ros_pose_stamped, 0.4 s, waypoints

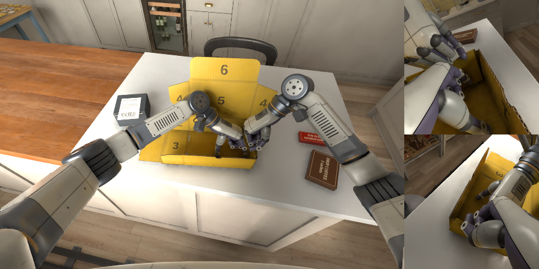R 475 -177 69, -28 -13 -95, 6 99 -16, 0, tips 34 65 102, 21 42 64, 5 40 64, -10 38 58, -22 38 55. L 479 -104 24, -34 -12 -93, 4 99 -14, 57, tips 16 5 125, 15 -90 127, 6 -43 72, -10 -40 64, -21 -39 58. Base. Head 0 52. Camera 122 2 593, 62 0 -79, 0 -100 0
right_pose: {position: {x: 0.4752, y: -0.1769, z: 0.0689}, orientation: {x: -0.039, y: -0.987, z: 0.073, w: 0.140}}
right_gripper: {position: 0.0000}
right_thumb: {thumb_x: 0.0342, thumb_y: 0.0651, thumb_z: 0.1020}
right_index: {index_x: 0.0208, index_y: 0.0418, index_z: 0.0635}
right_middle: {middle_x: 0.0050, middle_y: 0.0402, middle_z: 0.0639}
right_ring: {ring_x: -0.0103, ring_y: 0.0375, ring_z: 0.0585}
right_little: {little_x: -0.0221, little_y: 0.0377, little_z: 0.0547}
left_pose: {position: {x: 0.4794, y: -0.1037, z: 0.0241}, orientation: {x: -0.034, y: -0.982, z: 0.068, w: 0.171}}
left_gripper: {position: 0.0569}
left_thumb: {thumb_x: 0.0163, thumb_y: 0.0050, thumb_z: 0.1246}
left_index: {index_x: 0.0152, index_y: -0.0903, index_z: 0.1270}
left_middle: {middle_x: 0.0062, middle_y: -0.0435, middle_z: 0.0719}
left_ring: {ring_x: -0.0100, ring_y: -0.0401, ring_z: 0.0637}
left_little: {little_x: -0.0210, little_y: -0.0391, little_z: 0.0577}
base: {forward: 0.0000, left: 0.0000, turn_left: 0.000}
head: {pan: -0.001, tilt: 0.908}

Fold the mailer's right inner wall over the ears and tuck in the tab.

right_pose: {position: {x: 0.4762, y: -0.1822, z: 0.0676}, orientation: {x: -0.027, y: -0.987, z: 0.080, w: 0.139}}
right_thumb: {thumb_x: 0.0314, thumb_y: 0.0593, thumb_z: 0.1079}
right_index: {index_x: 0.0209, index_y: 0.0417, index_z: 0.0635}
right_ring: {ring_x: -0.0105, ring_y: 0.0376, ring_z: 0.0584}
right_little: {little_x: -0.0218, little_y: 0.0370, little_z: 0.0548}
left_pose: {position: {x: 0.4798, y: -0.1046, z: 0.0116}, orientation: {x: -0.035, y: -0.980, z: 0.081, w: 0.176}}
left_gripper: {position: 0.0417}
left_thumb: {thumb_x: 0.0150, thumb_y: -0.0013, thumb_z: 0.1256}
left_index: {index_x: 0.0148, index_y: -0.0918, index_z: 0.1267}
left_middle: {middle_x: 0.0062, middle_y: -0.0435, middle_z: 0.0671}
left_ring: {ring_x: -0.0099, ring_y: -0.0405, ring_z: 0.0599}
left_little: {little_x: -0.0211, little_y: -0.0397, little_z: 0.0548}
